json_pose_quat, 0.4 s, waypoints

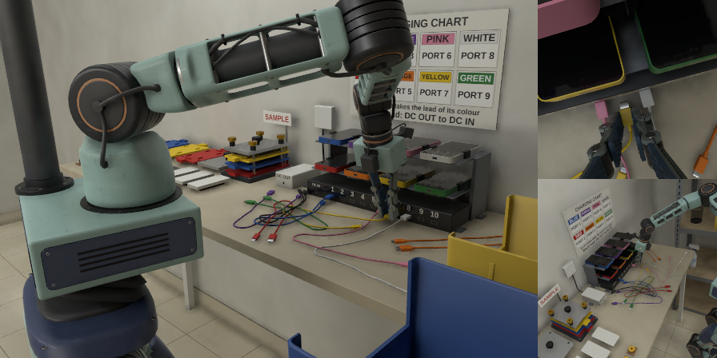R 617 60 34, 28 7 -96, 25 -97 0, 15. Base. Camera -117 -689 417, 47 84 -28, 87 -50 -3
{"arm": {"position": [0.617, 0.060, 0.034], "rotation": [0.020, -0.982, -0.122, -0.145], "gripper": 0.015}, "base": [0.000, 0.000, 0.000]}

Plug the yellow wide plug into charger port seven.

{"arm": {"position": [0.624, 0.061, 0.035], "gripper": 0.000}}
